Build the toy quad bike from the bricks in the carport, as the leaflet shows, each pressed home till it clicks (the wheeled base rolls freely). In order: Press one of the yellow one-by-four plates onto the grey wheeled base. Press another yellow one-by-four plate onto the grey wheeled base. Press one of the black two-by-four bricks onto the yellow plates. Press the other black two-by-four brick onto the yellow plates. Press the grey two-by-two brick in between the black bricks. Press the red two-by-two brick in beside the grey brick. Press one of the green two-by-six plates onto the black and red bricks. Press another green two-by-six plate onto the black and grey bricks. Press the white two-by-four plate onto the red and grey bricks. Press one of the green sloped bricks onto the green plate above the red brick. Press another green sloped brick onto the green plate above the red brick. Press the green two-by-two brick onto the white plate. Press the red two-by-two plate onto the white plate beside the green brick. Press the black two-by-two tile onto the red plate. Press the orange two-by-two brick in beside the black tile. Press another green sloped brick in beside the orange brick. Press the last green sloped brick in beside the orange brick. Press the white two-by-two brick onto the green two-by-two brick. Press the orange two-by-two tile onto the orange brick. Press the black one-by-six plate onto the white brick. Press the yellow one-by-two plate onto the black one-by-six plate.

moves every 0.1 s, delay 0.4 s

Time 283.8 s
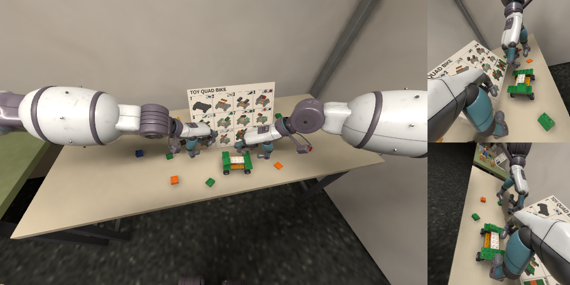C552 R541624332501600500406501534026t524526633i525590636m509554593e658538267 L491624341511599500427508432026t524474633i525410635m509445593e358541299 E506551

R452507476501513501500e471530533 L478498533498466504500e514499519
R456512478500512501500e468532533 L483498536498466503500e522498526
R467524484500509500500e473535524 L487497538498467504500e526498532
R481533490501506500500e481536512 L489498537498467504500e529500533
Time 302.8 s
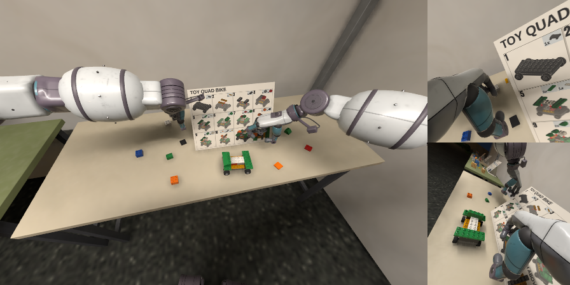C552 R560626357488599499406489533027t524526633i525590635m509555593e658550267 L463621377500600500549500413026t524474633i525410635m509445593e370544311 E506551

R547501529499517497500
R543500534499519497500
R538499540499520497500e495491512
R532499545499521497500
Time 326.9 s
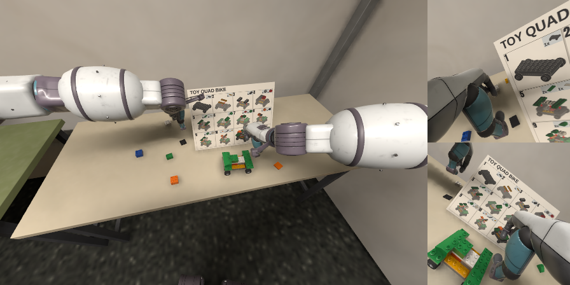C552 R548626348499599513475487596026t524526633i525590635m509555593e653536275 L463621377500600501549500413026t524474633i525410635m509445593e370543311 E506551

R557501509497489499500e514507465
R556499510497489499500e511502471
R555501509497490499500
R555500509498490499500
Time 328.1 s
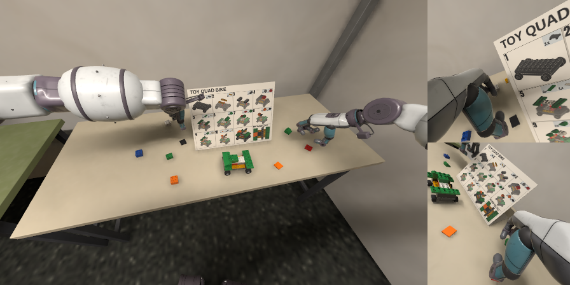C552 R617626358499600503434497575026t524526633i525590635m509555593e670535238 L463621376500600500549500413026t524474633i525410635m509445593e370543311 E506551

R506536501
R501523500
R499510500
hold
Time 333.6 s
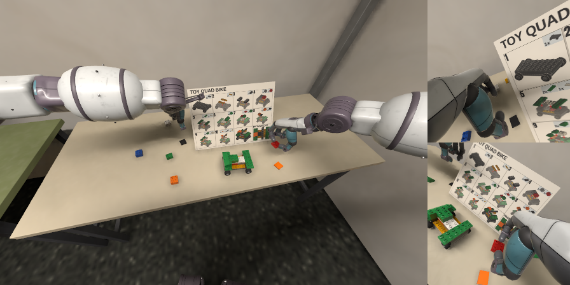C552 R572626348493599487463509593013t524534634i526579636m509556580e664531255 L463620376500600500549500413026t524474633i525410635m509445593e370543311 E506551

R456506486496511500500e473506538
R470510491497507500500e480507527
R485513496
R496511499500501500500
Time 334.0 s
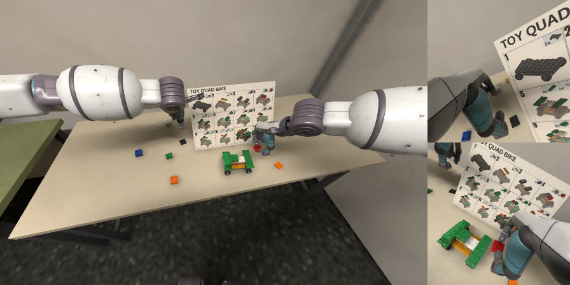C552 R550625342490598483480515597013t524534634i526579636m509556580e656531270 L463619377500600501549501413026t524474633i525410635m509445593e370543310 E506551

hold
hold
hold
R499502499502500500500
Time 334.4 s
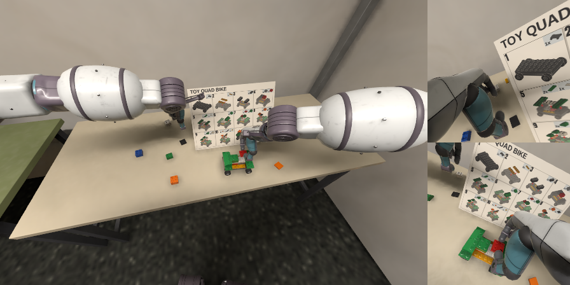C552 R537629338488597479491520598013t524534634i526579636m509556579e648533282 L463620376500600500549500413026t524474633i525410635m509445593e370543310 E506551

R499504499503500500500
R499506499
R500508500
R500510499
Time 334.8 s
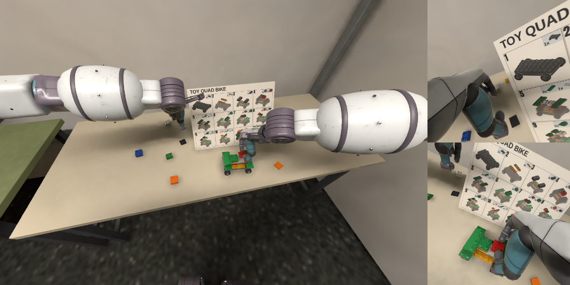C552 R537630338488597480491519598013t524534634i526579636m509556579e648534282 L463620376500600500549500413026t524474633i525410635m509445593e370543311 E506551

R500509500
R499505500
hold
R498500499
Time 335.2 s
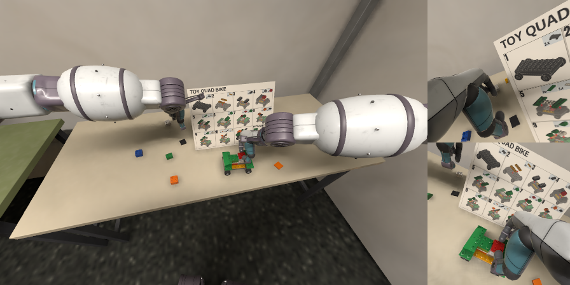C552 R537632338488598483491517598013t524534634i526579636m509556579e648537282 L463620376500600500549500413026t524474633i525410635m509445593e370543311 E506551

R498501500
R499503500
R500505500
R500504499e500499501
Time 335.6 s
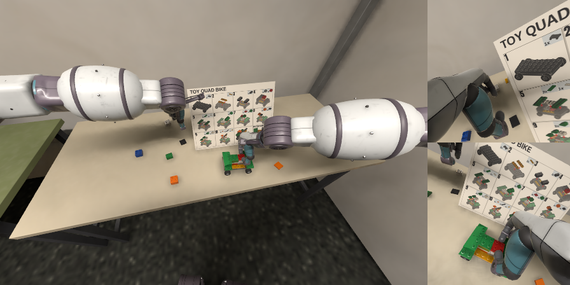C552 R537635338488598482491517598013t524534634i526579636m509556579e648538283 L463620376500600500549500413026t524474633i525410635m509445593e370543310 E506551

R500502498
R500500497
hold
R500500500
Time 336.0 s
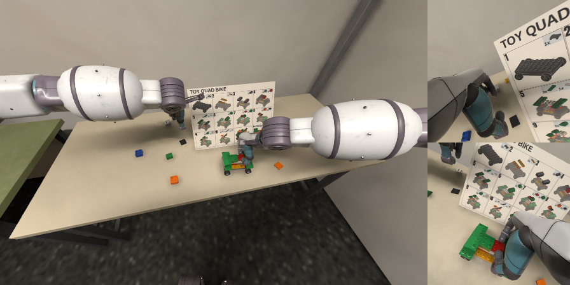C552 R536636338488598482492517598013t524534634i526579636m509556579e647539283 L463620376500600500549500413026t524474633i525410635m509445593e370543310 E506551

R500500502
R500500501
R500500499501500500500
R500500498504500500500
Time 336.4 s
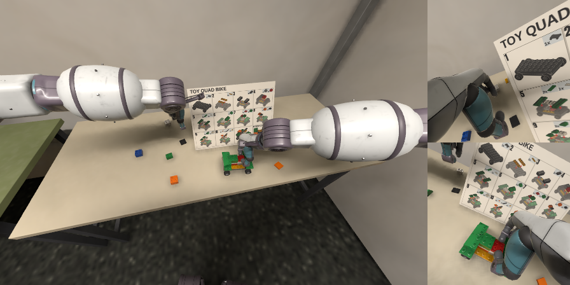C552 R536636337488598483492517598013t525534634i526579636m509556579e647538283 L463620376500600500549500413026t524474633i525410635m509445593e370543310 E506551

R500501497507500501500
R500501497508500501500
R500501498508500501500
R500501499508500501500
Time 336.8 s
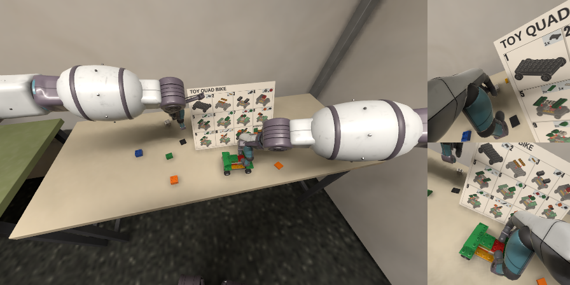C552 R536636337488598483492516598013t525534634i526579636m509556579e647538283 L463620376500600500549500413026t524474633i525410635m509445593e370543310 E506551

R500502499507500501500e503507495
R500502500
R500503501
R500504501
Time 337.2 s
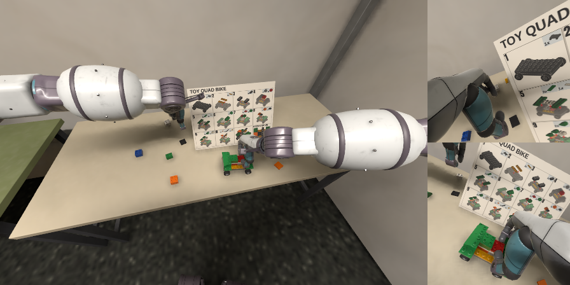C552 R536636337487599493492506599013t525534634i526579636m509556579e649542280 L463620376500600500549500413026t524474633i525410635m509445593e370543310 E506551

R500505501
hold
R500505501500500500500
R500503501
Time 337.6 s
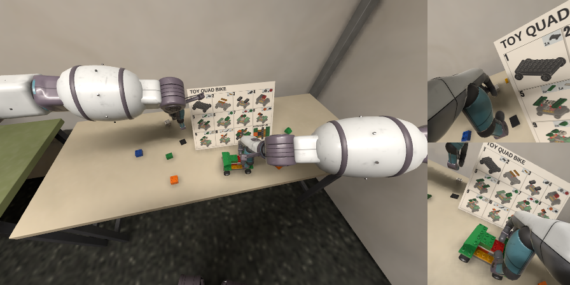C552 R536636337486599499492499600014t525533634i526579636m509556579e650544279 L463620376500600500549500413026t524474633i525410635m509445593e370543311 E506551

R500502501
hold
hold
hold
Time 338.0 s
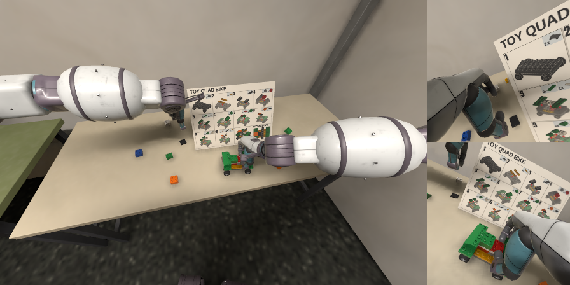C552 R536637337486599500491499600014t525533634i526579636m509556579e650544279 L463620376500600500549500413026t524474633i525410635m509445593e370543311 E506551

R500501500t500512495i502489495
Rt500504499i501496499
Rt500499500i500501500
R500500500
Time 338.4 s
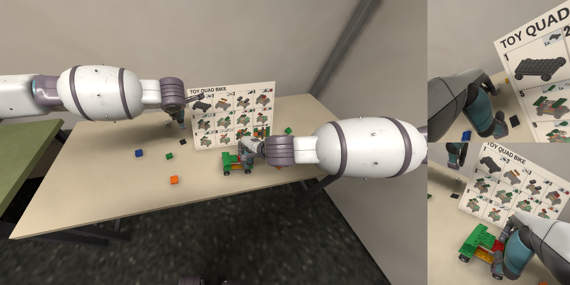C552 R536637337486599500492499600014t525533634i526579636m509556579e650545279 L463620376500600500549500413026t524474633i525410635m509445593e370543311 E506551

R500497500t500499500
R500494500t500498500i500502500
R500492501501500499500t500497500i499505500m500499503
R499493503503500498500t500494499i499508499m500499507
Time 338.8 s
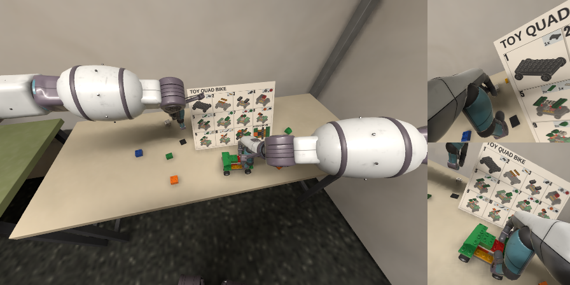C552 R536637337486599500492499600014t525533634i526579636m509556579e650545279 L463620376500600500549500413026t524474633i525410635m509445593e370543310 E506551

R498495505504500497500t499496499m500498509
R498498507505500497500t499499499m500499509
R498498508506501496500i500501500m500500506
R498498508506501496500t500501500m500501504
